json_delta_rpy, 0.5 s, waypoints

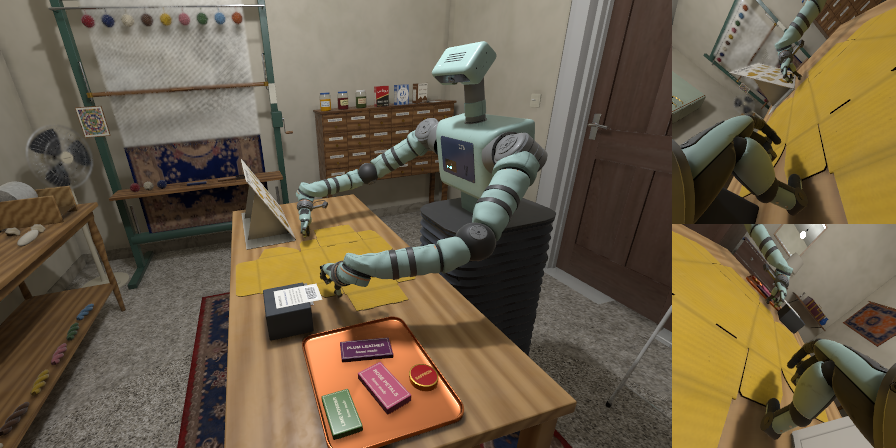R 621 -185 24, 12 32 -94, 32 88 34, 31, tips 13 9 91, 13 70 92, 5 36 63. L 620 175 23, 12 -32 -94, -32 88 -34, 31, tips 13 -9 91, 13 -69 91, 5 -37 62. Base. Camera 788 1000 576, -22 -90 -39, -96 26 -6

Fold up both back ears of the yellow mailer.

{"right": {"position": {"x": -3.4, "y": -0.7, "z": 0.7}, "thumb": {"thumb_x": -0.1, "thumb_y": -0.2, "thumb_z": -0.1}, "index": {"index_x": -0.1, "index_y": 0.0, "index_z": -0.1}, "middle": {"middle_x": 0.0, "middle_y": -0.1, "middle_z": 0.0}}, "left": {"position": {"x": 0.1, "y": -0.1, "z": 0.4}, "rotation": {"roll": 0.1, "pitch": 0.0, "yaw": 0.0}, "grip": 0.39, "thumb": {"thumb_x": -0.1, "thumb_y": 0.3, "thumb_z": -0.2}, "index": {"index_x": -0.6, "index_y": -0.6, "index_z": -0.6}, "middle": {"middle_x": 0.0, "middle_y": 0.0, "middle_z": 0.1}}, "base": {"forward": 0.1, "left": 0.2, "turn_left": 0.0}}
